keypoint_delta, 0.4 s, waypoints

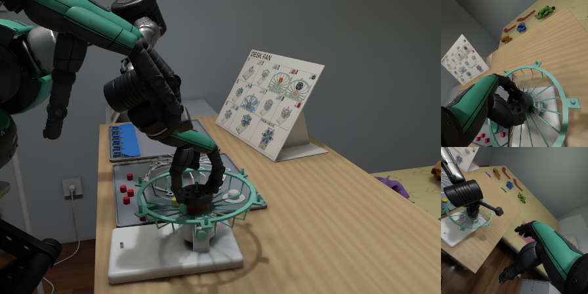R -114 120 410, 0 100 0, 92 0 40, 96, tips 15 -12 123, 21 106 124, 4 106 125, -13 107 122, -28 104 102. L -45 320 649, -2 100 2, -76 0 -65, 53, tips 16 -13 124, 24 -81 125, 6 -81 125, -10 -43 56, -22 -42 51. Base. Camera 442, 0 34 94, 100 1 0

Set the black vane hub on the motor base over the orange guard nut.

R500500500t500500500i500500500r500500500 L500500500489501491511501509t500509500i500492500m500492500r500500503l500501503 B500500500
